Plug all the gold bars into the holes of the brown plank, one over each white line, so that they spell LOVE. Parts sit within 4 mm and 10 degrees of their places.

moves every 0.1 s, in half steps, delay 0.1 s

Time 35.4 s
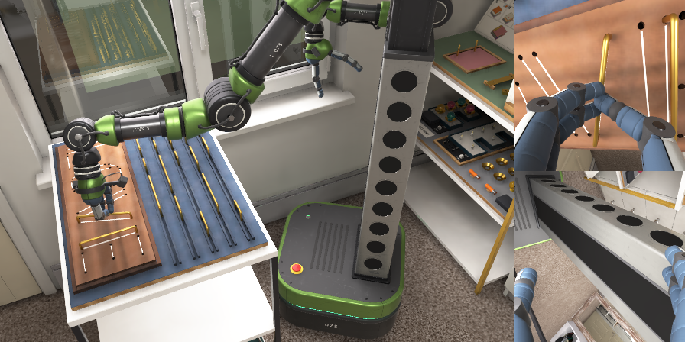C541 R554709592556571457579438500126t500425646i512574647m488574647e620652595 L387724472499598521505521402000t500503643i512496645m488496645e471661494

Lt500498500i500503500m500503500
L503520502i500503499m500503499
Lt500496499i500504499m500504499
hold
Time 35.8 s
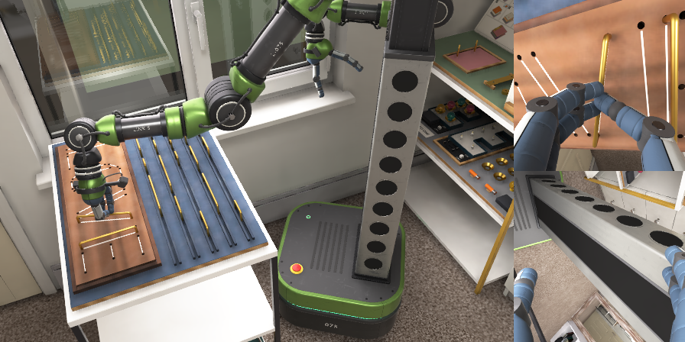C541 R554709592556571457579438500126t500425646i512574647m488574647e620652595 L387724472498598521505521402000t500504644i512496646m488496646e471661494

L503518502t500495498i500505498m500505498
L503508502t500500499i500500499m500500499
L503498502t500510501i500492501m500492501
L505486503t500516502i500486501m500486501
L506474506500502500500t500516502i500485501m500485501
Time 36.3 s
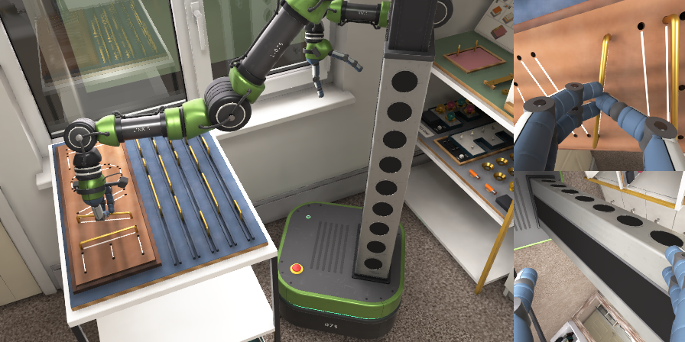C541 R554709592556571457579438500126t500425646i512574647m488574647e620652595 L387724472499598521505521402000t500508644i512493645m488493646e471661494

L516464517500512500500i500490501m500490501
L530464532503528499500t500504500i500496500m500496500
L550474561506554499500
L567486586506576499500
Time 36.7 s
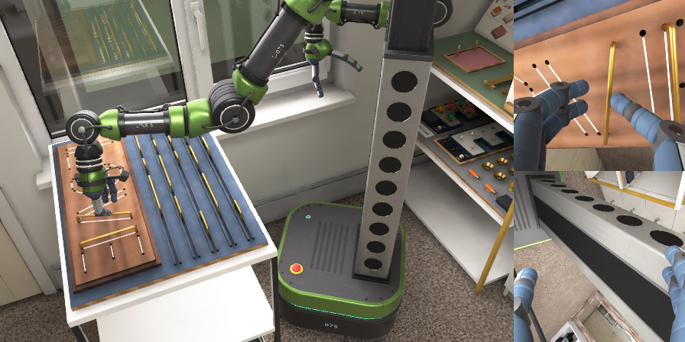C541 R554709592556571457579438500126t500425646i512574647m488574647e620652595 L389720474500598521499521402022t500520645i512481646m488481647e474663495

L582496607508594498500
L591500619507604497500
L595502624508610495500
L598508623508610495500
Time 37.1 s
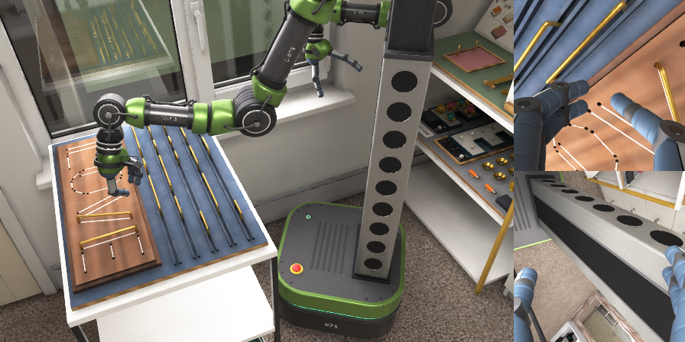C541 R554709592556571457579438500126t500425646i512574647m488574647e620652595 L403719492513597521449525418022t500520645i512481646m488481646e487671501

L588516613506600494500
L575522595506584494500
L553522567503560495500
L533518541502536497500
